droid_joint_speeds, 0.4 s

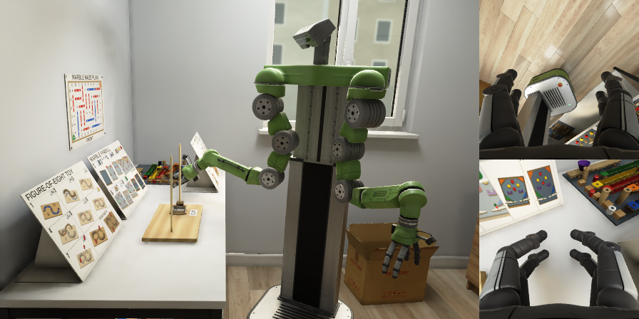R joints 86 -31 36 100 16 -61 107, 112 -668 837, 5 -80 -59, -100 -6 0, 35, tips 18 -26 147, 18 26 146, -18 26 146, -18 -26 147. L joints 50 -26 26 111 123 144 -131, 246 397 751, 0 0 -100, 91 -41 0, 126, tips 18 74 147, 18 -74 147, -18 -74 147, -18 74 147. Torso joints 660. Base. Camera 1482 398 1350, -87 -45 -22, -47 88 4

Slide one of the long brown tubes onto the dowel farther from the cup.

[-0.06, 0.71, -0.07, -0.66, -0.73, -0.11, 0.93, 0.72, 0.000, 0.000, 0.000, 0.000, 0.000, 0.000, 0.000, 0.000, 0.000, 0.000, 0.000, 0.000, 0.00, 0.00, 0.00, 0.00, 0.00, 0.00, 0.00, 0.00, 0.000, 0.000, 0.000, 0.000, 0.000, 0.000, 0.000, 0.000, 0.000, 0.000, 0.000, 0.000, 0.000, 0.000, 0.000, 0.000]
